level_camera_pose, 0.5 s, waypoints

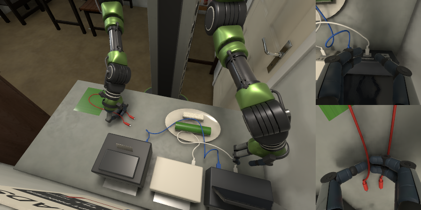R -190 635 359, 0 100 0, 55 0 84, 4, tips 0 -11 129, 12 11 130, -12 10 131. L 299 530 123, -6 99 -9, 95 3 -30, 28, tips 0 24 146, 12 -22 146, -12 -22 147. Base. Camera 635, 0 83 55, 100 0 0
R452659340500600500555500584004t500500500i500500500m500500500 L575632281494599491595503470028t500500500i500500500m500500500 B500500500

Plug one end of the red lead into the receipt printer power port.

R452659340500600500555500584000t500503501i500491500m500491500 L568632284485598487596512475052t500512500i500488500m500488500
